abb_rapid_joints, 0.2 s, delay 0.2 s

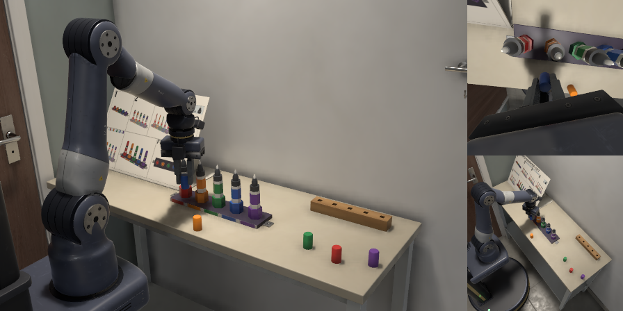R joints -4 22 99 0 60 160, 441 26 97, -1 0 -100, 39 -92 -1, 22. Torso joints 454. Base. Camera -559 -887 693, 75 55 -37, 59 -81 -3
MoveAbsJ [-3.7,22.1,98.6,0.3,59.6,160.4], vmax, fine, tool0;
g_MoveTo 22.5;
Set_torso [454.5];
Set_base [0.0,0.0,0.0];

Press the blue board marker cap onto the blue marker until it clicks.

MoveAbsJ [5.4,20.4,86.5,0.1,73.7,151.4], vmax, fine, tool0;
g_MoveTo 0.0;
Set_base [0.0,0.1,0.0];
